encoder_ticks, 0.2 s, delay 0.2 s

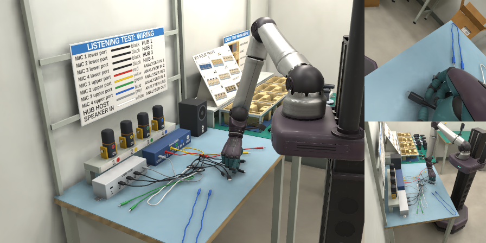R joints 62 67 19 113 16 29 -151, 295 -114 5, -1 0 -100, 10 100 0, 7, tips 18 31 107, 18 63 108, 6 44 75, -10 40 66, -22 39 59. Torso joints 776. Base. Camera 123 1210 729, 26 -90 -35, -96 -27 -4
2753,2814,2262,3335,2233,2380,333,7,18,31,107,18,63,108,6,44,75,-10,40,66,-22,39,59,776,0,0,2048

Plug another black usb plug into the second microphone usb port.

2752,2813,2262,3333,2234,2382,334,0,18,36,107,19,57,108,6,44,74,-10,41,65,-21,40,59,776,0,0,2048
